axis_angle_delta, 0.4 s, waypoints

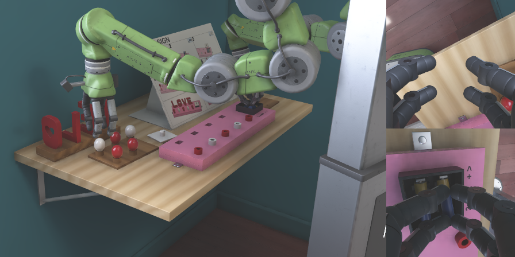R 505 -262 75, -33 -10 -94, -90 -25 34, 0, tips 18 -8 147, 18 7 147, -18 7 147, -18 -8 147. L 405 405 176, 0 0 -100, 97 -23 0, 30, tips 18 23 147, 18 -23 147, -18 -23 147, -18 23 147. Base. Camera -691 1073 732, 68 -61 -40, -65 -76 4

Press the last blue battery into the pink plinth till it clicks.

right position: 0.0 -0.1 -1.2; rotation: 0.29 -0.96 0.00 4.7; thumb: 0.0 0.5 -0.2; index: 0.0 -0.8 -0.4; middle: 0.0 -0.8 -0.4; ring: 0.0 1.0 -0.4
left position: 0.0 0.0 0.0; gripper: 3.0; thumb: 0.0 0.0 0.0; index: 0.0 0.0 0.0; middle: 0.0 0.0 0.0; ring: 0.0 0.0 0.0
base: 0.0 0.0 0.0
